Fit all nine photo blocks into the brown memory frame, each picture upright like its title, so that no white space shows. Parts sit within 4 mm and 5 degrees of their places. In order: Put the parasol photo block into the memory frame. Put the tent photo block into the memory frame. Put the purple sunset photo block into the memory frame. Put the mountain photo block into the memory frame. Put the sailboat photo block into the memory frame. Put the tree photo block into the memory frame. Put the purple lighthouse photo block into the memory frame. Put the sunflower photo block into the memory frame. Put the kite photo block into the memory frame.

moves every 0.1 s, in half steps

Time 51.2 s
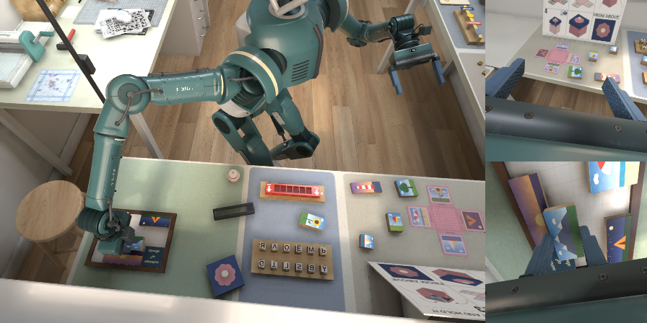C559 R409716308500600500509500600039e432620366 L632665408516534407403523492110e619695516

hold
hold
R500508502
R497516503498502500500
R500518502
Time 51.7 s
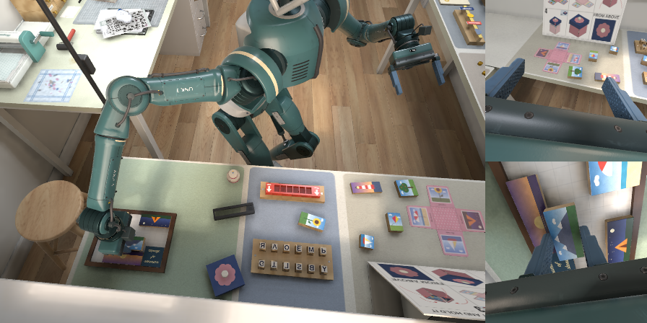C559 R409718308500600500510500600039e432621366 L632665408516534407403523492110e619695516

R502514500
R502516498
R503518497
R502514498
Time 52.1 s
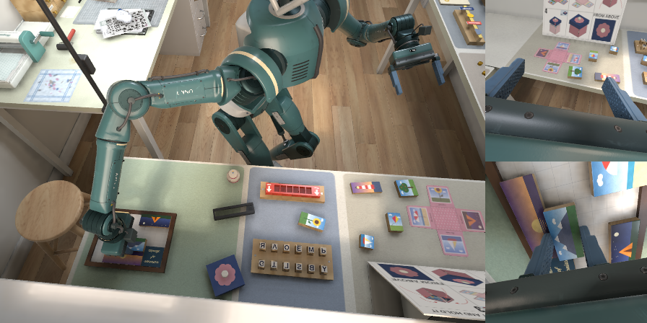C559 R409722308500600500510500599039e432623365 L632665408516534407403523492110e619695516

R500508500
R500504500500500500500
hold
hold
R500500498500500500510
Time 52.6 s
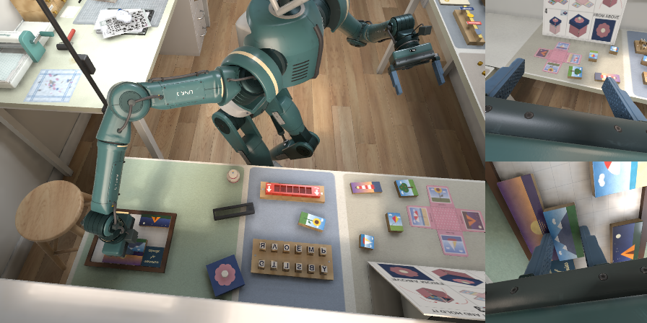C559 R409722308500600499511501599039e432624364 L632665408516534407403523492110e619695516

R500500498500500500508
hold
hold
R500500502
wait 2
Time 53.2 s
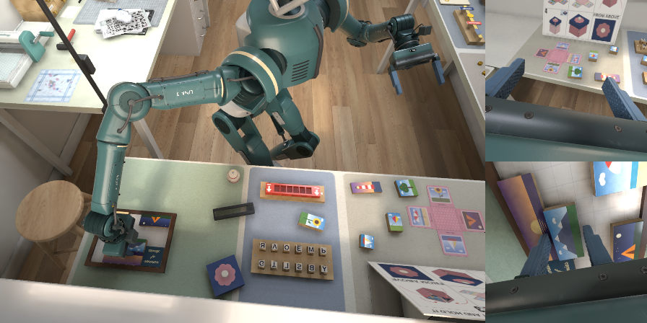C559 R410723308500600499510501599047e432624364 L632665408516534407403523492110e619695516

hold
R500480500
R500458500
R500438500e499470522
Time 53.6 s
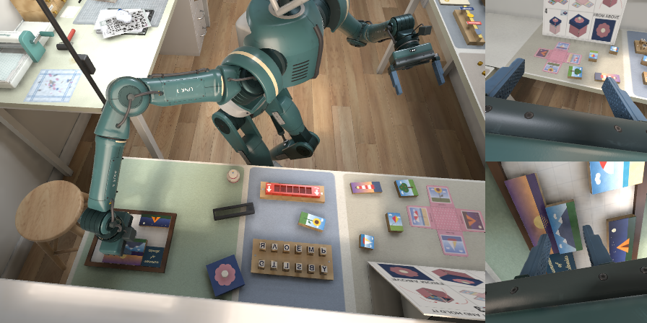C559 R410717308500600499510501599047e432621366 L632665408516534407403523491110e619695516

R500432500e501468525
R500446500e503474517
R500466500e502486509
R500484498
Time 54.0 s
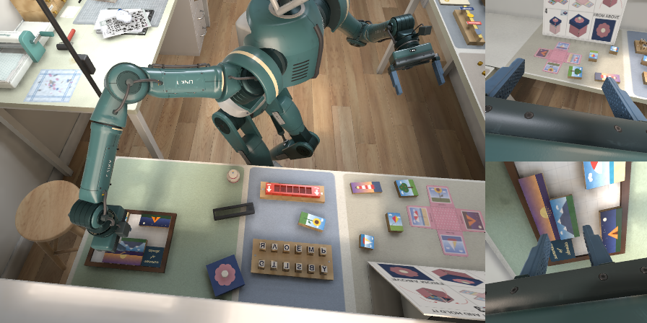C559 R410706308500600499510501599047e432616370 L632665408516534407403523491110e619695516

hold
hold
hold
Re494508507
R500500500e484522515
